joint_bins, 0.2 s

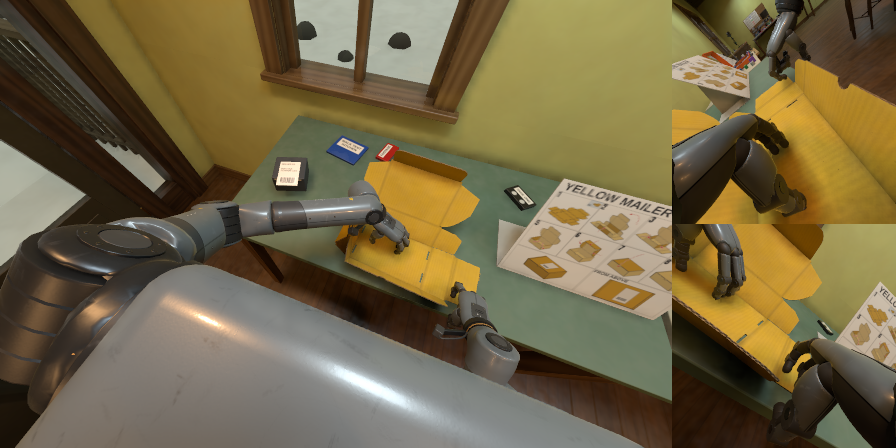R joints -21 65 -49 122 -33 -47 96, 337 -248 20, 11 -1 -99, 99 -8 12, 27, tips 17 17 108, 27 76 109, 6 44 75, -13 40 67. L joints 31 32 -59 95 65 -53 -39, 458 -19 18, 1 -1 -100, -1 100 -1, 66, tips 17 -4 123, 27 -86 125, 6 -86 124, -16 -87 121. Torso joints 737. Base. Head 21 60. Camera 108 24 695, 47 18 -87, 36 -93 0

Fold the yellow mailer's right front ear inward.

128 128 128 128 128 128 128 71 128 128 128 128 128 128 128 128 128 128 128 128 128 128 128 129 128 128 128 136 128 126 128 128 128 128 128 128 128 128 128 128 128 128 128 128 128 128
